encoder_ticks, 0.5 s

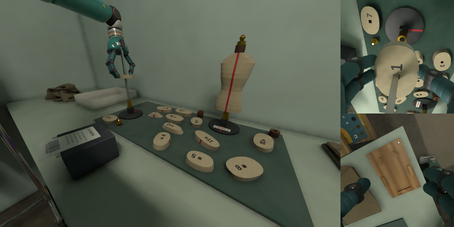R joints 109 105 -82 114 -69 95 38, 363 -398 1091, 0 0 -100, -100 8 0, 72, tips 0 -46 146, 12 44 146, -12 44 146. L joints 46 105 -46 64 -57 94 -9, 340 636 1008, -3 -27 -96, 96 25 -10, 52, tips 0 35 145, 12 -34 146, -12 -36 146. Torso joints 469. Base. Head 52 24. Camera 165 72 1053, 57 72 -40, 78 -62 0
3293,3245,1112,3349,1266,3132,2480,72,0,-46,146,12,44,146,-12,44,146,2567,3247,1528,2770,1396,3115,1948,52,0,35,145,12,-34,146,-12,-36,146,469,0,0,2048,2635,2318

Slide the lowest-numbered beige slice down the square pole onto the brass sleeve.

3296,3248,1115,3350,1267,3135,2481,73,0,-46,146,12,44,146,-12,44,146,2497,3200,1472,2789,1421,2977,1917,38,0,19,142,12,-24,145,-12,-20,143,468,0,0,2048,2635,2318
